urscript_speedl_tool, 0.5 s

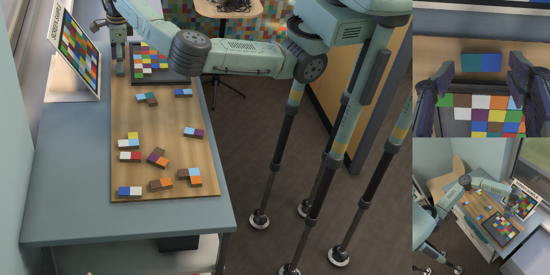R -216 825 1276, 0 100 0, -21 0 98, 66. Base. Camera 879, 6 66 75, 100 -9 0

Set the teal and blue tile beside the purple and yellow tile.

speedl(in_tool([-0.002, 0.000, 0.031, 0.00, 0.00, -0.02]), a=5)
rq_move(114)
set_base([0.000, 0.000, 0.000])
